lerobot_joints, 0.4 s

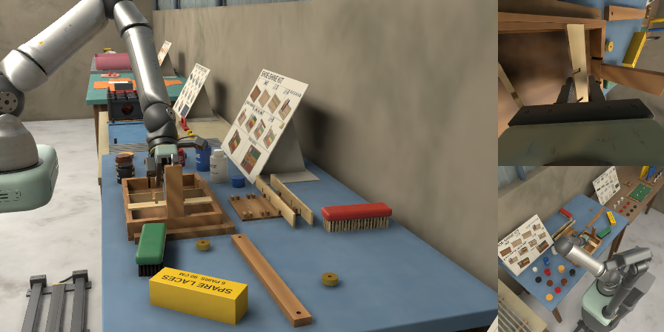R joints -29 49 -50 130 -56 11 47, 405 -253 41, 0 -71 -71, 0 -71 71, 29. Torso joints 518. Base. Camera 290 -1325 441, 25 93 -28, 96 -26 0
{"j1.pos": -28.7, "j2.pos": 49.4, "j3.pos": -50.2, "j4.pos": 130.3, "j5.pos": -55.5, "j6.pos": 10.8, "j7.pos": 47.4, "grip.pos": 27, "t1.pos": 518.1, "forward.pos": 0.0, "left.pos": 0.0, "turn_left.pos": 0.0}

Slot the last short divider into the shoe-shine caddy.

{"j1.pos": -28.0, "j2.pos": 48.3, "j3.pos": -50.6, "j4.pos": 130.3, "j5.pos": -55.9, "j6.pos": 11.0, "j7.pos": 46.3, "grip.pos": 0, "t1.pos": 517.8, "forward.pos": 0.0, "left.pos": -0.1, "turn_left.pos": 0.0}
